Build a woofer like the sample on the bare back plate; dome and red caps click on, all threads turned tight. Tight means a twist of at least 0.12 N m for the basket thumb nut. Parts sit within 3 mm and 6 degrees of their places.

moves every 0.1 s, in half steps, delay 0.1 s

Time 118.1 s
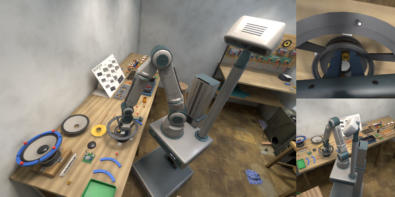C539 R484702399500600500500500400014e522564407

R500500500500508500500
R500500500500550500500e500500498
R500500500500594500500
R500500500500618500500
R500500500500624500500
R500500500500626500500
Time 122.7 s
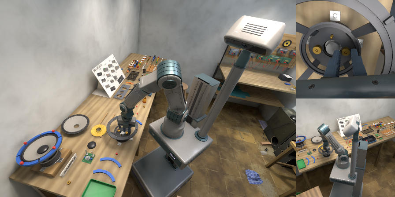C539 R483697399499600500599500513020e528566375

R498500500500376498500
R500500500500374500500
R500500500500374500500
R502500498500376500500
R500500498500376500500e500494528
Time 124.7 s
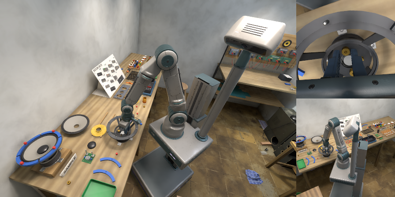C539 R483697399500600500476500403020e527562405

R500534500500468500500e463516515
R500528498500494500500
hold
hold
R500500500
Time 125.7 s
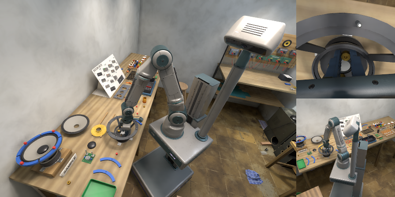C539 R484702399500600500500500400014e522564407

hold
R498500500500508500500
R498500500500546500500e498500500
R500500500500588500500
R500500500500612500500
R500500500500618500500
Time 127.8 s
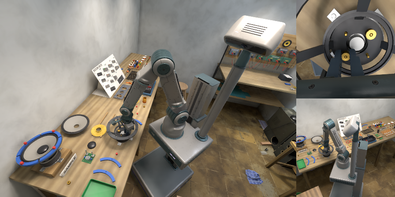C539 R483702399499600500455500589014e522565388

R504502502500618498500
R504502502500618500500
R504502502500618500500
R504502502500618500500
R504502500500618500500
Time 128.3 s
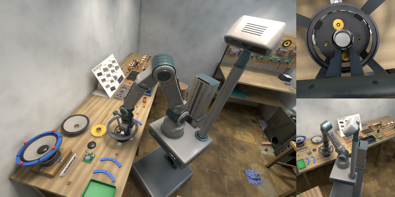C539 R483702399499600500553500585014e523567379

R504502500500618500500
R504502500498618500500
R504502500498618500500e500522448
R502502500500616500500
R502502500500604500500
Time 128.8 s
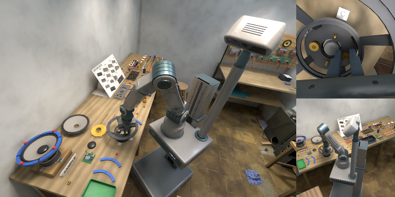C539 R483702399500600500600500499014e523572367

R502502500500592500500
R502502502500584500500
R502502502500582500500
R502502502500580500500
R502502502500580500500
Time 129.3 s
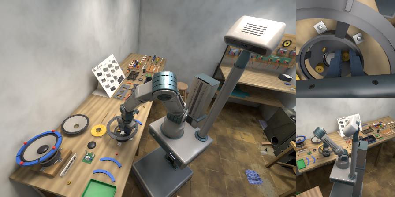C539 R483702399500600500570500429014e523576358

R502502502502582500500
R502502502502582500500
R502502502500582500500
R500502502500578500500e497532460
R500502504502562500500
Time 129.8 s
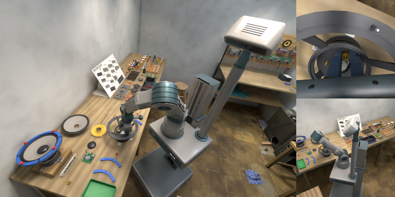C539 R483702399499600499508499400014e523583349

R500500502500472500500
hold
hold
hold
hold
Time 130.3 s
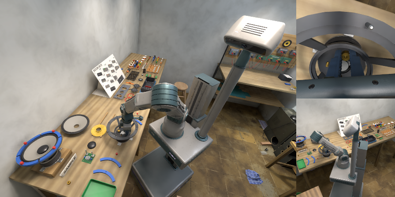C539 R483702399499600499513499401014e523582351

R500500502502500500510
R500500502502500500505
hold
hold
R500498500
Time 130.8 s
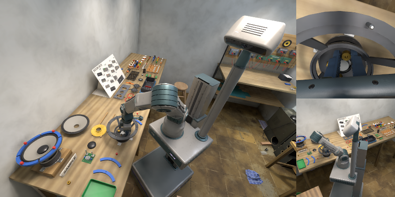C539 R483702399499600500513500401019e523582350

R500496500
R500480500
R500456498
R500426502500498500500
R501406512500496500500
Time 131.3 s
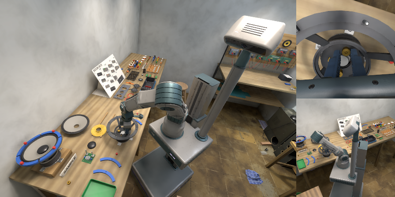C539 R483694399499600500513500401019e530578351

R503408538500476500511
R504430571500444498500
R508458599500420498500
R515480612500412498500
R525494612500412500500
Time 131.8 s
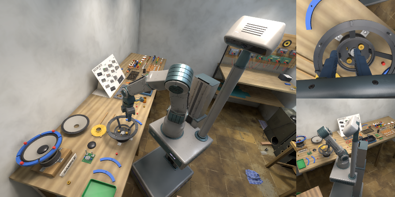C539 R485679417500600499558499418030e536565370

R531504611502414500500
R535514607502416498500
R542522602502420498500
R549530594500422498500
R555536591500422500500
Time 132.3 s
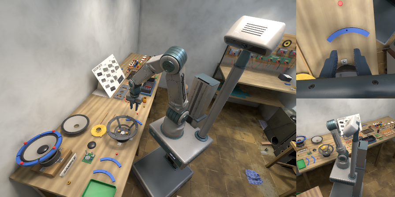C539 R495683443501600500597499477030e533560395

R555538591502420500500
R551538592502420500500
R546538596500418498500
R542540600500416498500
R538540601500414500500
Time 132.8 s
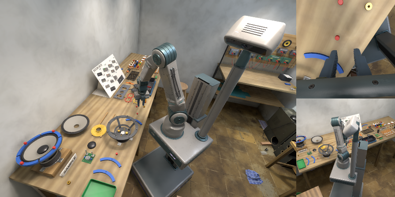C539 R507692466501600500589499545030e524564415

R536538595500412500500
R531540583500420500500
R523542560502450500500
R513538537502480500500
R507522517
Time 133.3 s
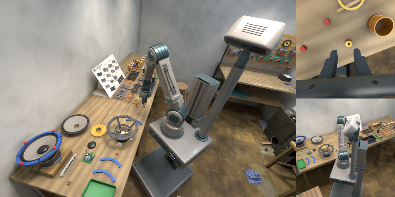C539 R513702484500600501554499584030e520571435

R502508504
hold
hold
R500526498498500500500
R500550498
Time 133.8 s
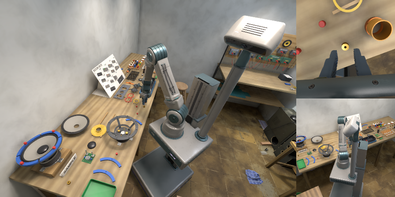C539 R514705485500600501554499584030e519572437

R500558498
R500544500
R500526498500500502500
hold
hold
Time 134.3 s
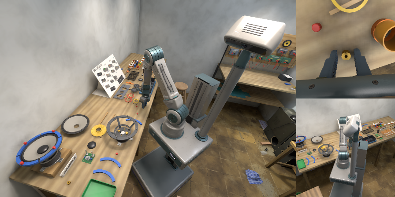C539 R514715485500600500554500584030e517578445

R500498500500500500470
hold
hold
hold
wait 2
R500470498
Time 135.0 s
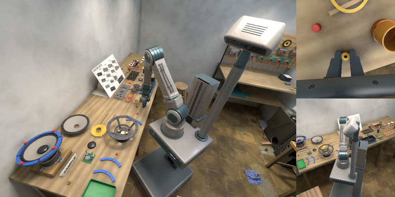C539 R514714485500600500554500584014e517578445

R498438494500496500500
R490414475500482500500
R480414454500466500500
R465428431500448500500
R455448414500434498500
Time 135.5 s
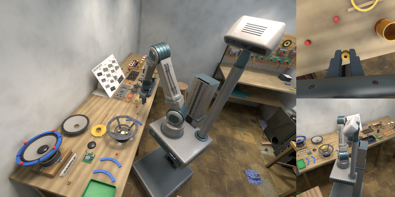C539 R510696476499600500535500594014e525566428

R443460411500426498500
R435462412498422500500
R433460414498422500500
R433462414500424502500
R435464410500428502500
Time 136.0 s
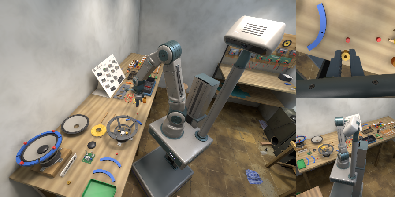C539 R494686454500600500469500595014e534560415

R441464407498430500500
R446466403498428500500
R450470400500426500500
R458478394500430502500
R465486391500434502500
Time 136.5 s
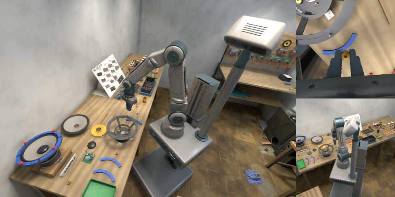C539 R481679430500600500419500559014e540558408

R473498389498432500500
R479506388498424500500
R485514388498418500500
R489524391500418500500
R491548411500436500500
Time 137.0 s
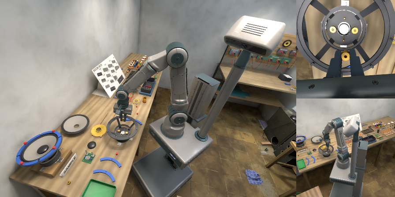C539 R476681402500600500400500496014e537559402

R493570437498458502500
R497574468498482502500
R499562488
R500536498500500500500
R500514500
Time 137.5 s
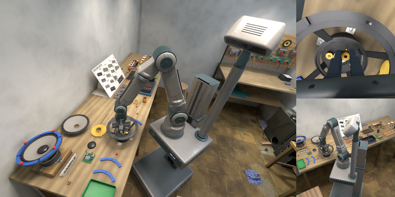C539 R475696393500600500403500477014e523564399

hold
hold
R500502500
R500506502
R498510502
R498512502
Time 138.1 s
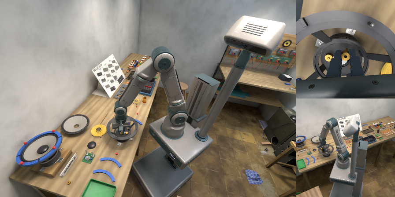C539 R475697393500600500403500477014e522564399

R498512502
R500512500
R500512500
R500512500
R500510500
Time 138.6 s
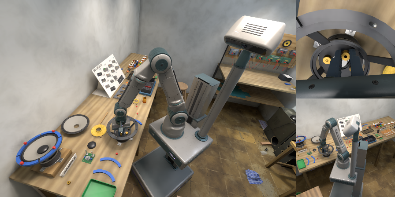C539 R475700393500600500403500477014e519566399

R500510500
R500508500
hold
hold
hold
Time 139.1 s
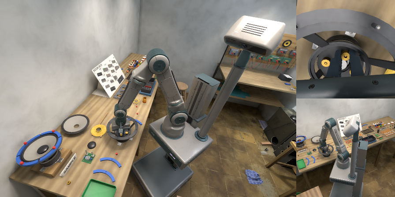C539 R474702394500600500403500477014e517566399

R500500500500548500500
R500500500500598500500e503502464
R500500500500624500500
R500500500500624500500
R500500500500624500500
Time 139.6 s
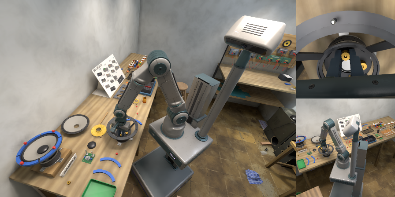C539 R474702394500600500413500550014e518567392

R500500502500624500500
R500500502500624500500
R500500502500624500500
R500500502500626500500
R500500502500626500500
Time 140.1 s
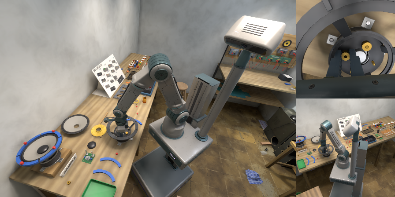C539 R474702393500600500504500600014e519568383

R500500502500624500500
R500500502500624500500
R500502502500624500500
R500502502500626500500e502518450
R502502502500624500500
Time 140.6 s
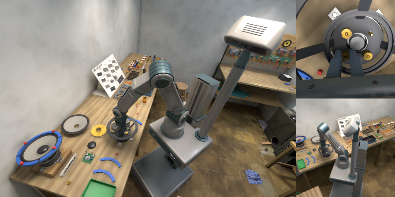C539 R474702393500600500590500543014e520571372

R502502502500624500500
R502502504500624500500
R502502504500618500510e502526446
R502502504500578500506
hold
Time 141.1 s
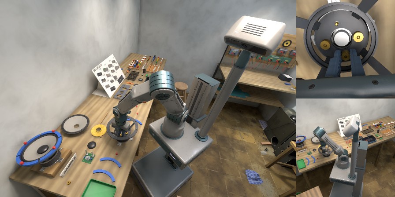C539 R474702394500600500587500450021e521577360

R500500502500506500500
R500496500500492500500
R500482498500454500500
R500468498500410500500
R498472500500384500500
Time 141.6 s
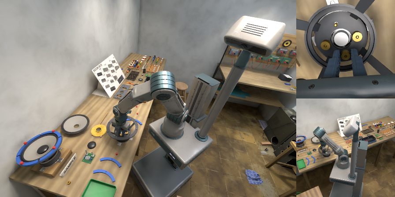C539 R475699394500600500597500475020e523573364

R498488500500380500500
R498500500500380500500
R500500500500380500500
R500498500500380500500
R500500498500380500500
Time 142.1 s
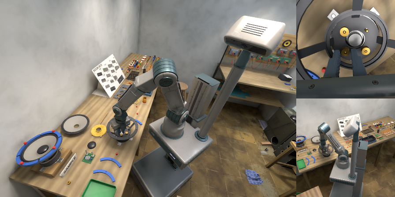C539 R474697394500600500570500572020e524568377

R500500498500382500500
R502500500500382500500
R500498500500380500500e498494530
R500500500500380500500
R500500498500380500500
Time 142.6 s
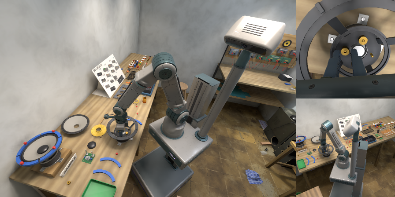C539 R474697394500600500473500596020e523566385

R500500500500380500500
R500500500500380500500
R500500500500382500500
R502500500500382500500
R502502500500388500500
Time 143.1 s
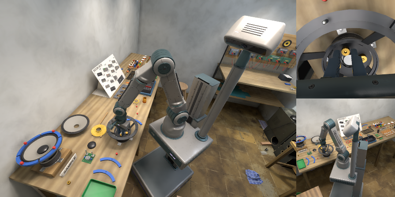C539 R474697394500600500403500526020e522565394

R500516500500426500500
R500530500500470500500
R500526500
hold
hold
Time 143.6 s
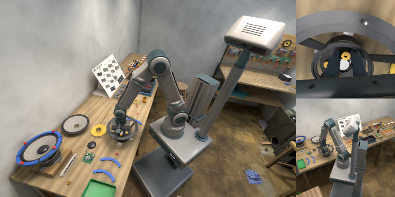C539 R475702394500600500400500493020e518566395

hold
hold
R500500500500500500480
hold
hold
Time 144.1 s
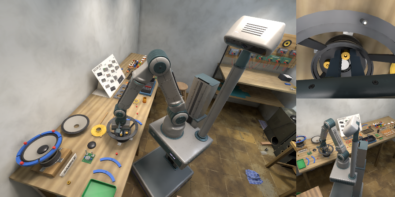C539 R474701394500600500400500494015e518566395

hold
R500500500500524500500
R500500500500568500500
R500500500500604500500e503502464
R500500500500618500500
R500500500500620500500
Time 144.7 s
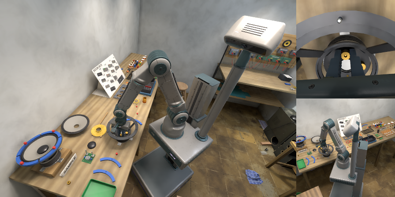C539 R474701394500600500410500543015e519567390

R500500500500620500500
R500500500500620500500
R500500500500620500500
R500500500500620500500
R498500502500620500500
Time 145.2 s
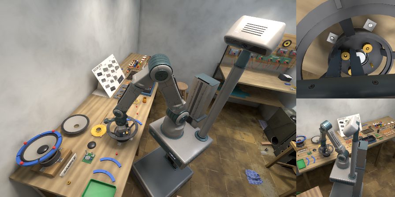C539 R474701393500600500492500600015e520568381

R498500502500618500500
R500500502500618500500e504514454
R500500502500620500500
R500500504500620500500
R500500504500620500500
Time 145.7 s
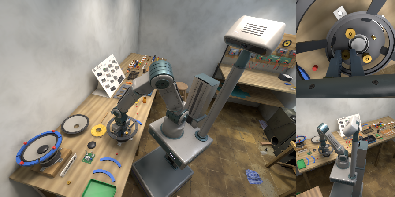C539 R474701393500600500582500558015e520572370

R500502504500620500500
R500502504502620500500e503528444
R500502504502620500500
R500502504502594500510
R500500504502550500505
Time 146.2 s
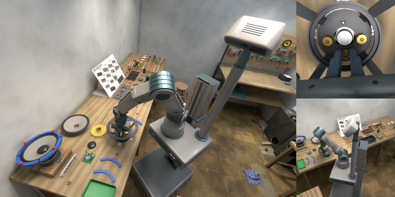C539 R474701393500600499591500459015e521577358

hold
R502502502500502500500
R502492500500474500500
R500474500500430500500
R500468500500394500500
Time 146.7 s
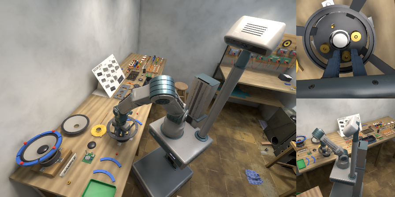C539 R474700394500600500591500458020e523575360

R500482500500382500500e512470549
R498496500500380500500e500478544
R498500498500380500500
R500498500500380500500
R500500500500380500500
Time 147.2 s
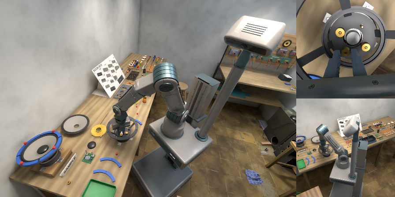C539 R474697394500600500583501555020e524569373

R500500498502380500500
R500500498502382500500
R502500498500382500500
R500500500500380500500
R500500500500380500500
